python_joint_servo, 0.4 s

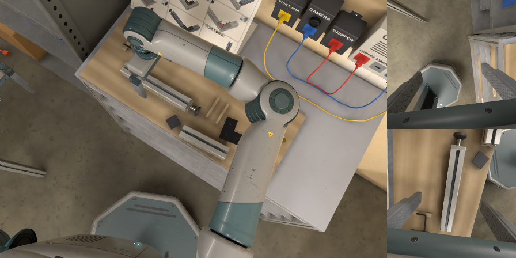R joints 91 17 -77 94 -89 103 9, 600 -23 983, 0 -1 -100, -92 38 0, 128. L joints 90 64 -62 131 -71 111 -45, 422 332 1040, 0 0 -100, 91 -42 0, 128. Torso joints 642. Base. Camera 240 -182 1867, 24 2 -97, 15 -99 1
right.servo_j([1.581, 0.298, -1.350, 1.634, -1.550, 1.796, 0.163])
right.gripper.move(0.128)
left.servo_j([1.564, 1.119, -1.079, 2.284, -1.242, 1.934, -0.784])
left.gripper.move(0.128)
torso.move(0.642)
base.move(0.000, 0.000, 0.000)

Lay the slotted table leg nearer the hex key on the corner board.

right.servo_j([1.563, 0.316, -1.451, 1.651, -1.568, 1.683, 0.159])
right.gripper.move(0.088)
left.servo_j([1.573, 1.115, -1.076, 2.278, -1.233, 1.941, -0.783])
torso.move(0.638)
